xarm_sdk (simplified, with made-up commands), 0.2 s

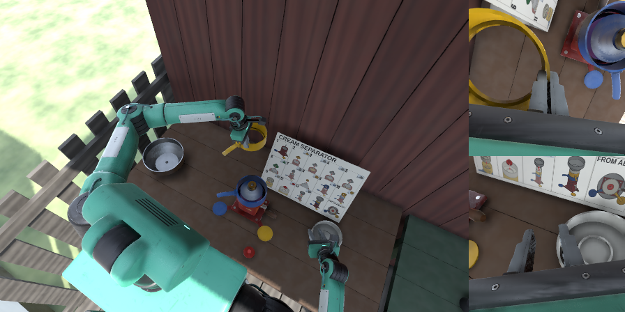R 497 -306 108, 68 46 -58, 55 -83 -1, 30. L 623 98 314, 4 -23 -97, -99 -15 0, 2. Base. Camera 66 -189 1227, 45 28 -85, 51 -86 -2
right.set_servo_cartesian([497.0, -305.6, 108.4, -178.8, -54.6, 32.5])
right.set_gripper_position(233)
left.set_servo_cartesian([622.7, 98.0, 313.7, -179.9, -13.7, -81.1])
left.set_gripper_position(13)
base.move(0.0, 0.0, 0.0)

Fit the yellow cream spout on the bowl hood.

right.set_servo_cartesian([493.1, -319.9, 88.3, -178.7, -54.6, 29.9])
left.set_servo_cartesian([613.7, 84.6, 333.7, -180.0, -13.6, -71.6])
left.set_gripper_position(0)
base.move(0.0, -0.2, 0.0)
